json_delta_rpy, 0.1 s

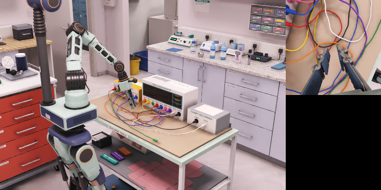R 466 9 109, 19 -25 -95, -82 -57 -1, 23. Base. Camera -983 -1633 1036, 64 68 -36, 73 -69 0

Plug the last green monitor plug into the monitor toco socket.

{"arm": {"position": {"x": -10.5, "y": -26.9, "z": -0.5}, "rotation": {"roll": -0.2, "pitch": -0.2, "yaw": -4.8}}}
